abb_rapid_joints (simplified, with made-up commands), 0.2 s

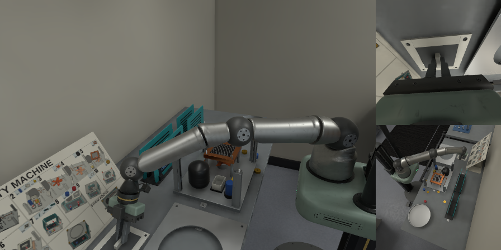R joints -34 76 14 32 10 56 121, 622 546 23, 0 45 -89, -100 0 0, 11. Torso joints 510. Base. Camera 174 906 671, 42 -79 -44, -90 -44 -5
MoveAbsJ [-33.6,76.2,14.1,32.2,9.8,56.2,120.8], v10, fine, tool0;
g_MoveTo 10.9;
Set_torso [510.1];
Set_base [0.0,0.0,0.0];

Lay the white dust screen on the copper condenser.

MoveAbsJ [-33.6,75.0,14.0,32.6,9.8,57.0,121.2], v30, fine, tool0;
g_MoveTo 0.0;
